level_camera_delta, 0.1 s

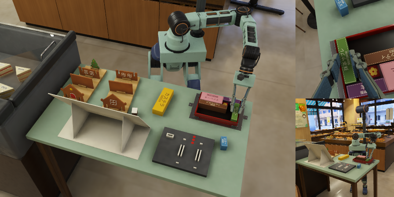R 429 1117 975, -18 83 -53, -95 0 32, 26. Base. Camera 1180, -1 73 68, 100 1 0

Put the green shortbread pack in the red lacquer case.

R500502500500500500490
